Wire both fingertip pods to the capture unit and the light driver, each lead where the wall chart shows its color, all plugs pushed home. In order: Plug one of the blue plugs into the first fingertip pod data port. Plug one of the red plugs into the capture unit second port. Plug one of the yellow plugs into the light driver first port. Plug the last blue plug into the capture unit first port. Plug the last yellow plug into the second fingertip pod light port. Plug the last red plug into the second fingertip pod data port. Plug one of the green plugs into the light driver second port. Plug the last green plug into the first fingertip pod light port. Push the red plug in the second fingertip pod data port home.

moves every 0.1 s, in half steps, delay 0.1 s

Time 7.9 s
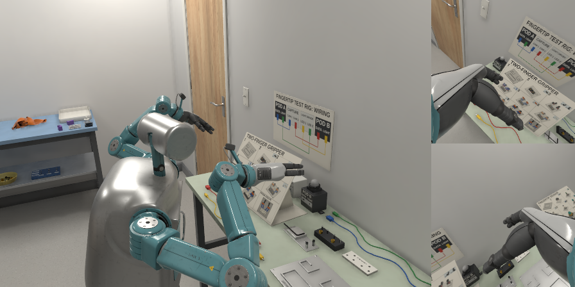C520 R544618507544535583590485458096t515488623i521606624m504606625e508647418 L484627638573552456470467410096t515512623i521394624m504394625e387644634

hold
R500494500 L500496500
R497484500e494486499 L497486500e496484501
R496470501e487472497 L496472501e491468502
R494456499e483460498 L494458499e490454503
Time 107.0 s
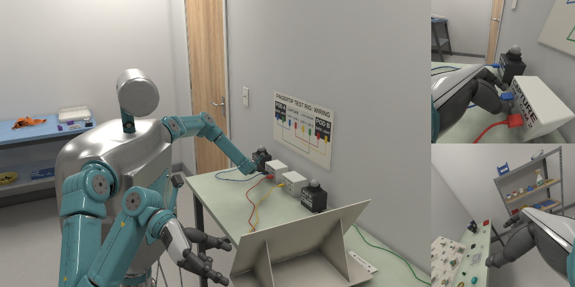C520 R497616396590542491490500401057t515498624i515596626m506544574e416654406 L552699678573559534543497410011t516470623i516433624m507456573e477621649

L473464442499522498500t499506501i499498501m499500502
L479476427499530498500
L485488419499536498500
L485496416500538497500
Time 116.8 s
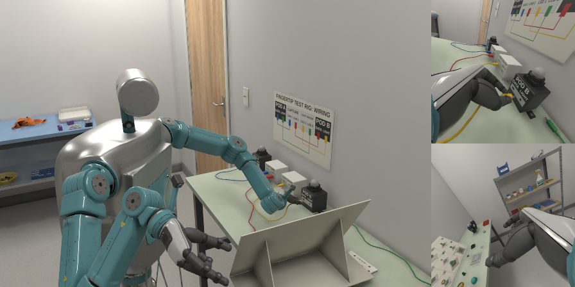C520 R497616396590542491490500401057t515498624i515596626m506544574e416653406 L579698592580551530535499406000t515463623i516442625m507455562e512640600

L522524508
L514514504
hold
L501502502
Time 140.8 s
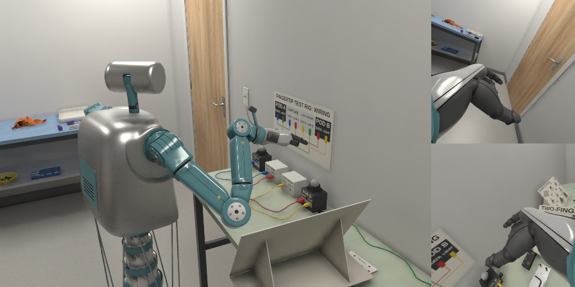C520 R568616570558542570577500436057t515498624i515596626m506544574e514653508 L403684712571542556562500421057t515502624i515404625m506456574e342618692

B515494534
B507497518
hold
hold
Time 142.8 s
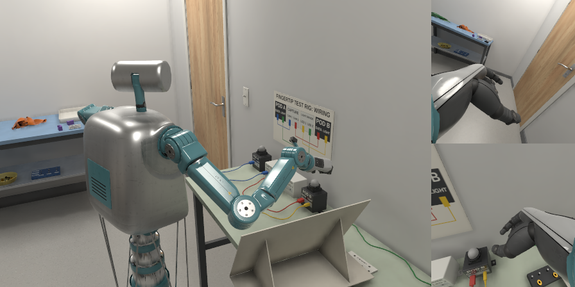C520 R597660576511571569599499484015t515525624i516566625m506543574e515652502 L398684712568542560567500425057t515502624i515404625m506456574e338618688

R546590496494494502500t501508499i501494499m500500499
R543592498t500496502i499507502m500500502
R541590500500502500500t500497501i499505501
R541588500m500500501
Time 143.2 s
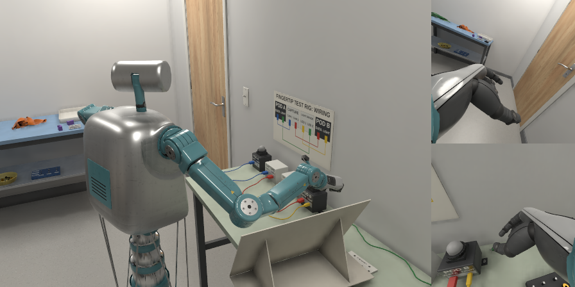C520 R607679575508573568599500487013t516527624i516566625m506543574e516655509 L398684712568542560567500425057t515502624i515404625m506456574e338618688

R538580499
R536570499499502498500
R528554500
R521538501
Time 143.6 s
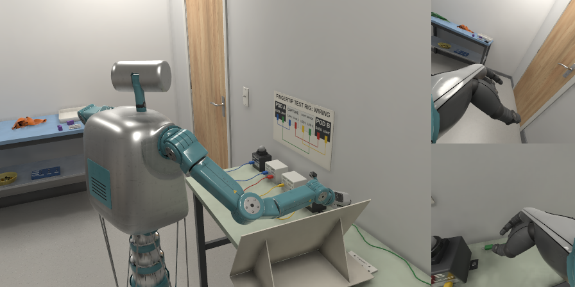C520 R614694575509573568599500486016t515525625i515569626m506543574e519657517 L398684712568542560567500425057t515502624i515404625m506456574e338618688

R513522500
hold
R503502500
hold
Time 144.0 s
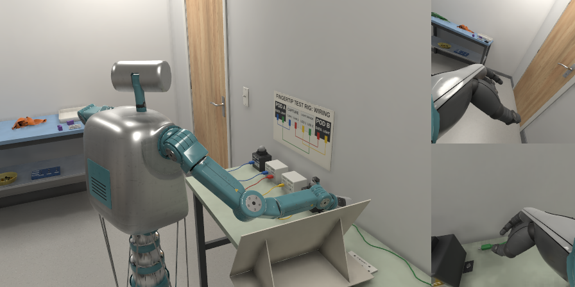C520 R616697574510573567599500486016t515525625i515569626m506543574e520657519 L398684712568542560567500425057t515502624i515404625m506456574e338618688

R500500500
hold
R500500500
R501508507
R501518517500498500500t500503500i500497500
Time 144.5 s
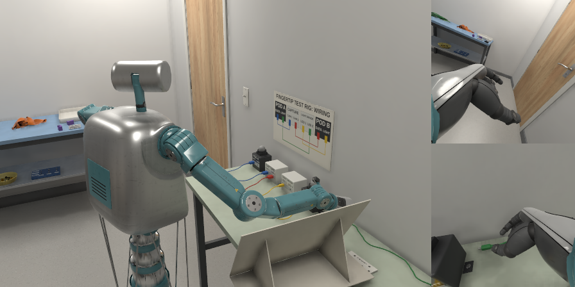C520 R616698575510573567599500486016t515525625i515569626m506543574e520657520 L398684712568542560567500425057t515502624i515404625m506456574e338618688

R503530529t500505499i500495499
R505536537500498500500t500503500i500497500
R505536537500498500500t500505499i500495499m500500499
R504532530500498500500t500509498i501491498m500500497
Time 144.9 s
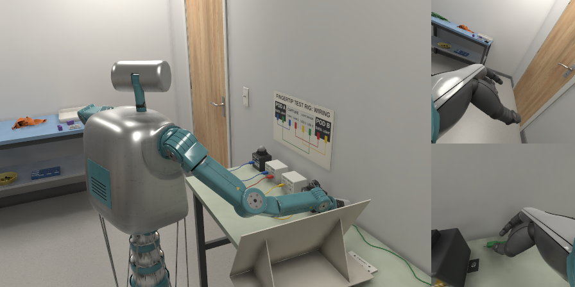C520 R617705582508573568599500488010t515529624i515565625m506543574e522658528 L398684712568542560567500425057t515502624i515404625m506456574e338618688

R501526520t500499500i500501500m499500500
R500518513t500497501m500500501
R501512507
R501506504
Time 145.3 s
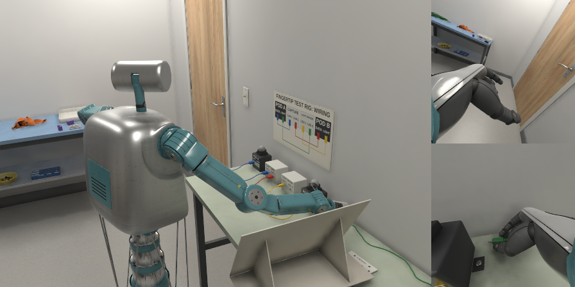C520 R617709585508573568599500488010t516529624i516565625m506543574e523658533 L398684712568542560567500425057t515502624i515404625m506456574e338618688

hold
Rt499499500
Rt499503500i500498500
Rt499505500i500496500
hold
Rt499505500i500495500
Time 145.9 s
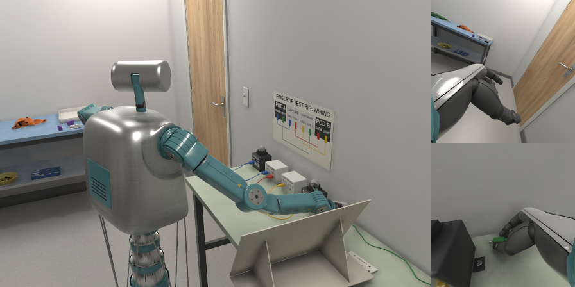C520 R617709585508573568599500488006t516532625i516563625m506543574e523658533 L398684712568542560567500425057t515502624i515404625m506456574e338618688

Rt499505499i500495499
Rt500515495i502486495m500500497
Rt501521492i503480492
Rt500515494i502486495m500500497
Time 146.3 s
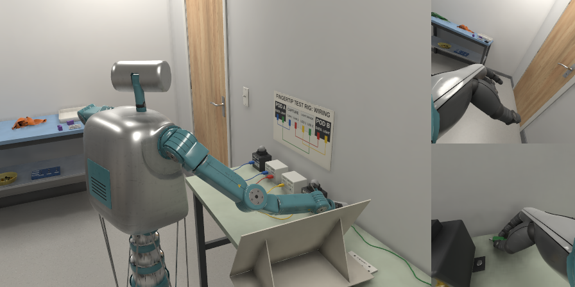C520 R617709585508573568599500488000t517536624i516559625m507544572e523658533 L398684712568542560567500425057t515502624i515404625m506456574e338618688

Rt499507498i501494498m500500497
Rt499505499i501496499m500500497
Rm500500497
Rt499505498m500500497
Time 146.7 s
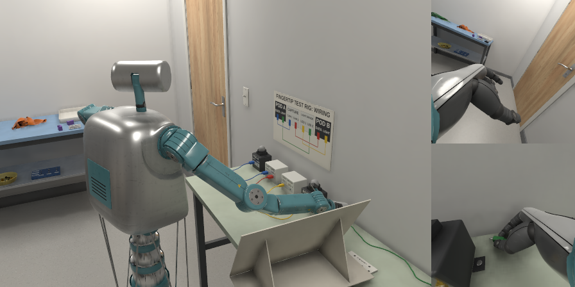C520 R617709585508573568599500488001t516536624i516560625m507544569e523658533 L398684712568542560567500425057t515502624i515404625m506456574e338618688

Rm500500497
R500500500i500494498m500500497
R500490500t500510496i501489496m500500497
R499476498t501512496i502488496
